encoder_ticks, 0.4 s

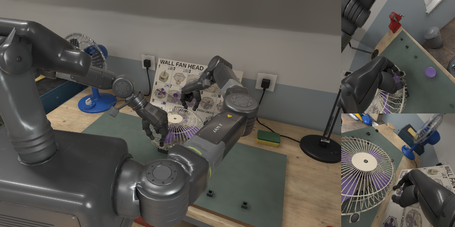R joints 91 30 -87 46 122 -75 -66, 611 -201 152, 1 1 -100, 22 98 1, 11, tips 15 27 124, 15 63 124, 6 44 74, -10 40 66, -22 39 60. L joints 112 12 -113 99 125 -33 -36, 377 -114 153, 12 -5 -99, 21 98 -2, 11, tips 15 -28 125, 15 -64 124, 7 -43 74, -10 -40 66, -21 -39 60. Torso joints 351. Base. Camera -286 -301 714, 82 17 -55, 20 -98 -1
3082,2391,1054,2569,3437,1195,1299,11,15,27,124,15,63,124,6,44,74,-10,40,66,-22,39,60,3319,2183,766,3169,3469,1671,1639,11,15,-28,125,15,-64,124,7,-43,74,-10,-40,66,-21,-39,60,351,0,0,2048

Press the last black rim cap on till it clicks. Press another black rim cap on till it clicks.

3076,2393,1051,2570,3431,1193,1296,14,15,27,125,14,69,126,6,44,74,-10,40,66,-21,39,60,3315,2183,759,3169,3464,1666,1638,14,15,-28,125,15,-71,127,7,-43,74,-10,-40,66,-21,-39,59,351,0,0,2048
